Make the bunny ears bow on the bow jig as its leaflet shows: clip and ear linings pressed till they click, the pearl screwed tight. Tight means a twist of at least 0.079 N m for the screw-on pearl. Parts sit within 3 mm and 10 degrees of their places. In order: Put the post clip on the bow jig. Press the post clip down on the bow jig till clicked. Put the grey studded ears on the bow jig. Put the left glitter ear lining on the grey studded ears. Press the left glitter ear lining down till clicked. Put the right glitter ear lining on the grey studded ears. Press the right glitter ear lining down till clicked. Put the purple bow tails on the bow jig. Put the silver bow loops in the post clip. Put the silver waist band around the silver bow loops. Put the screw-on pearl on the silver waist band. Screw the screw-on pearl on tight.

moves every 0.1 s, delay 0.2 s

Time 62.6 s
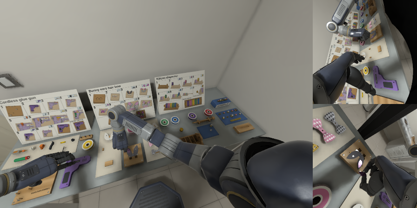C547 R452656313474596514551526418004t518533606i518560608m507545566r490542558l479541553e515615295 L395627275477595522424496435096t515512623i521394624m504394625r487393622l472396602e422630213

R516501496502477490500e505477529
R519503496500473489500e502471530
R521504495498469487500e497468526
R521507495497469487500e492472518
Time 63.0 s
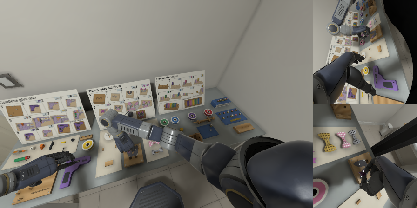C547 R458657311483598510577520439004t518533606i518559608m507545566r490542558l479541553e517606306 L396627275477595522424496435096t515512623i521394624m504394625r487393622l472396602e422630213

R520510496496471488500e491480509
R513511497497481492500e492488503
R506511498499492496500e494494500
R503508499e496497500
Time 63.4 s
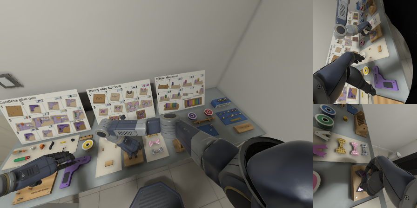C547 R467661309498600501598502479004t518533606i518559608m507545566r490542558l479541553e514597311 L396627274477595522424496435096t515512623i521394624m504394625r487393622l472396602e423630213

R501504499e498496501
Re498495502
hold
R501499500
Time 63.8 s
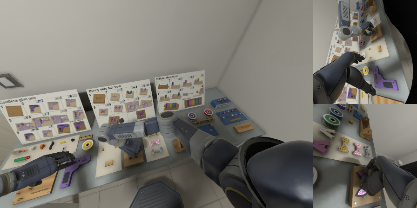C547 R468664309500600501598500482004t518533606i518560608m507545566r490542558l479541553e513595312 L395627274477595522424496435096t515512623i521394624m504394625r487393622l472396602e422630213

hold
hold
R501500498503500503500e502494505
R501501497505499505500e505490508
R502501498504500504500
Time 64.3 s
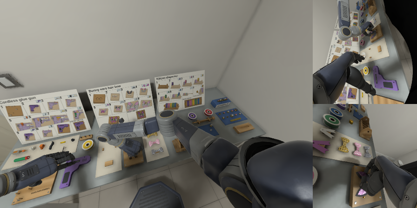C547 R468664309499600502598502482004t518533606i518559608m507545566r490542558l479541553e513594313 L396627274477595522424496435096t515512623i521394624m504394625r487393622l472396602e422630213

R501502500e499494503
R501503499500500500500e496492502
R501502499
hold
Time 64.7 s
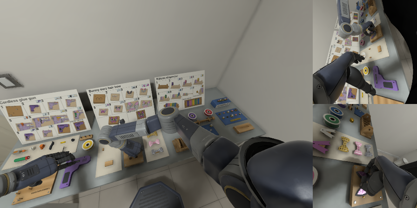C547 R467665309495600506598506482004t518533606i518559608m507545566r490542558l479541553e513591315 L395627275477595522424496435096t515512623i521394624m504394625r487393622l472396602e422630213

R501500500
hold
hold
Ri501497499
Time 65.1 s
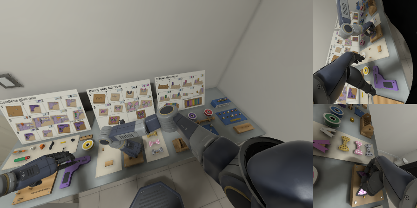C547 R468666309496600506598505482004t518533606i518560608m507545566r490542558l479541553e513591314 L395627275477595522424496435096t515512623i521394624m504394625r487393622l472396602e422630213

Rt500501500i500499500
Rt500499500i500501500
Rt500497501i499502500
Rt500497500i500503500
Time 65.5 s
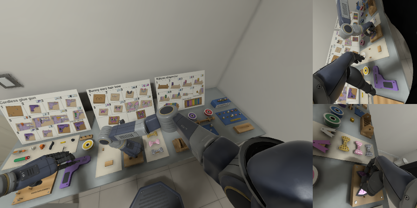C547 R468666309496600506598505482004t518533606i518560608m507545566r490542558l479541553e513591314 L396627275477595522424496435096t515512623i521394624m504394625r487393622l472396602e422630213

Ri500503500m500499503r500499502l500499502
Ri500502500m500499505r500499504
Rm500500506l501498503
Rt500498500i499504500m500500505l501498503
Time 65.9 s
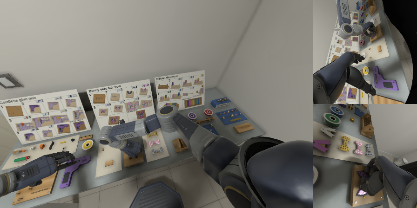C547 R468666309496600506598505482008t518530607i518563608m507544567r490541559l478541554e513591314 L396627275477595522424496435096t515512623i521394624m504394625r487393622l472396602e422630213

R501499499r500500502l501499503e498496501
R501497499m500500502r500500502e498493502
R501494499r500500502l500500502e498492503
R501493499500503500500t500504500i501495500r500500503l500500502e499492503
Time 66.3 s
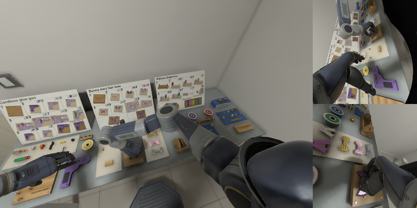C547 R468665309496600506598505482012t518528606i517567608m507544573r490540563l479539557e513589315 L395627274477595522424496435096t515512623i521394624m504394625r487393622l472396602e422630213

R500494500499518499500t500505500e501498501
R499496501497534499500i501494500e504505500
R499497501495541499500i500494500e509509501
R499497501495543499500i500494500
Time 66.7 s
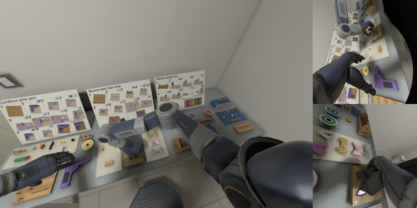C547 R467663309498600505590504457006t518532606i518562608m507544574r490540566l478539559e514588316 L396627275477595522424496435096t515512623i521394624m504394625r487393622l472396602e422630213

R499497501496543499500t499501500
R499497501496542499500t500503500
R499496501496538499500t500504500e524508505
R499497501497532499500t500504500
